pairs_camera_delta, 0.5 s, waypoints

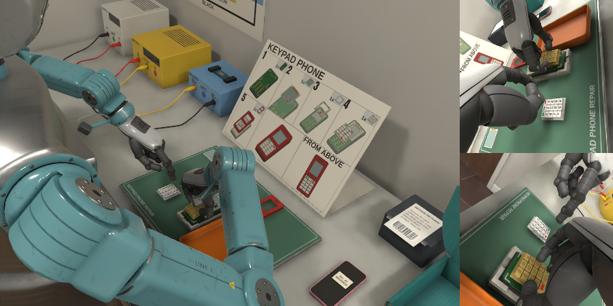R -75 128 1042, -4 79 61, -59 -51 62, 18, tips 17 23 107, 17 68 108, 6 44 71. L -191 38 1091, 0 79 61, -96 -16 21, 0, tips 33 -77 95, 29 -110 121, 5 -40 64. Base. Camera 789, 4 -79 -62

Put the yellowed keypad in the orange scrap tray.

R: position x=+22 y=+11 z=-30 rotation rx=-0.8 ry=+20.5 rz=+16.9 grip=-15 thumb thumb_x=+0 thumb_y=+5 thumb_z=-2 index index_x=+1 index_y=-9 index_z=-4 middle middle_x=+0 middle_y=+0 middle_z=-2 | L: position x=+0 y=+0 z=+0 thumb thumb_x=+0 thumb_y=+0 thumb_z=+0 index index_x=+0 index_y=+0 index_z=+1 middle middle_x=+0 middle_y=+1 middle_z=+0 | base forward=+0 left=+0 turn_left=+0.0
